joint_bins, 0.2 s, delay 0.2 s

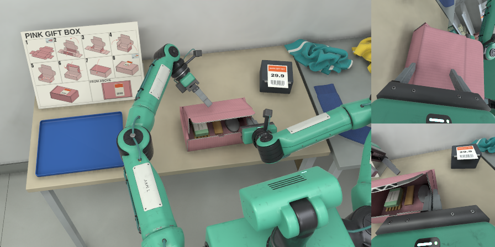R joints 98 37 -107 132 -153 90 -75, 577 -127 94, 87 -5 -49, -7 -100 -1, 2. L joints 91 8 -89 37 139 -104 -44, 685 6 122, -57 -53 -63, -76 5 65, 91. Torso joints 465. Base. Camera -208 282 1286, 57 -13 -81, -24 -97 -1

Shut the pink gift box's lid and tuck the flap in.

128 128 128 128 128 128 128 55 127 128 128 128 128 128 128 211 128 128 128 128
